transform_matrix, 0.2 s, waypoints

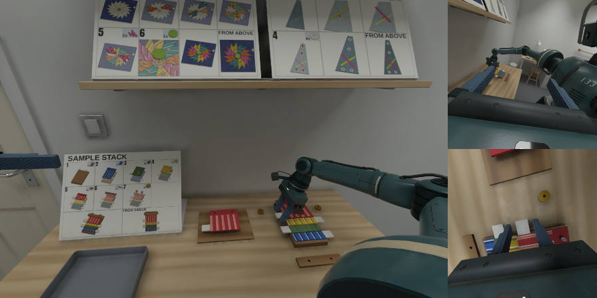R 409 -515 52, 16 30 -94, 88 -48 -1, 43. L 397 61 414, -39 -92 -7, -92 39 3, 110. Base. Camera 106 -52 535, 76 -51 -39, -56 -83 0
right matrix: 0.454 0.877 0.157 0.409 0.824 -0.480 0.302 -0.515 0.340 -0.008 -0.940 0.052; gripper: 0.043
left matrix: -0.002 -0.920 -0.392 0.397 -0.074 0.391 -0.918 0.061 0.997 0.028 -0.069 0.414; gripper: 0.110
base: 0.000 0.000 0.000

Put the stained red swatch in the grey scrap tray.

right matrix: 0.454 0.877 0.157 0.409 0.824 -0.480 0.301 -0.515 0.339 -0.007 -0.941 0.053; gripper: 0.018
left matrix: -0.001 -0.920 -0.392 0.397 -0.075 0.391 -0.918 0.061 0.997 0.028 -0.069 0.414
